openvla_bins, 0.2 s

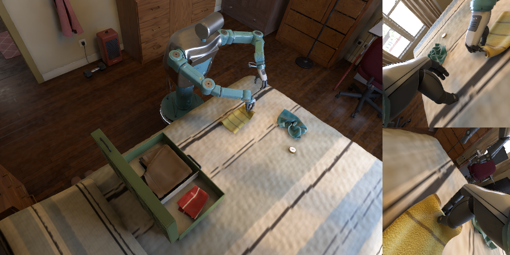R 452 -145 1885, 1 70 71, 74 -48 47, 5, tips 13 26 124, 18 45 124, 3 47 125. L 536 -336 1911, -10 58 81, -54 -71 45, 54, tips 15 -12 125, 21 -81 125, 4 -81 126. Base. Camera 1409, 7 -61 -79

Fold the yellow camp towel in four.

127 123 121 131 130 127 0 128 128 128 128 128 128 128 128 128 128 128 128 128 128 128 144 128 128 128 128 128 128 128 128 128 128 128 128
